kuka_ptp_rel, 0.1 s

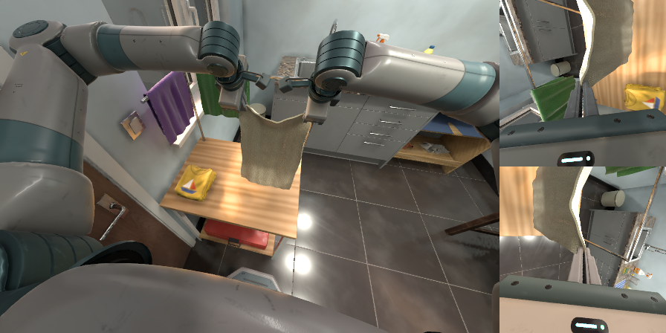R joints 94 24 -80 120 62 -100 0, 625 -49 1295, 59 0 -81, 81 1 59, 3. L joints 102 41 -89 126 66 -89 -4, 624 166 1294, 59 1 -81, -81 0 -59, 4. Torso joints 902. Base. Head 14 52. Camera 131 20 1620, 59 15 -79, 24 -97 0

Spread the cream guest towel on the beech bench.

R: PTP_REL {A1 0.04, A2 -0.01, A3 0.03, A4 0.16, A5 0.04, A6 -0.10, A7 0.13}
R: GRIP(0.5)
L: PTP_REL {A1 0.05, A2 0.03, A3 0.03, A4 0.17, A5 0.03, A6 -0.08, A7 0.12}
L: GRIP(5.4)
SET_base({forward 17.5, left 0.5, turn_left 0.06})
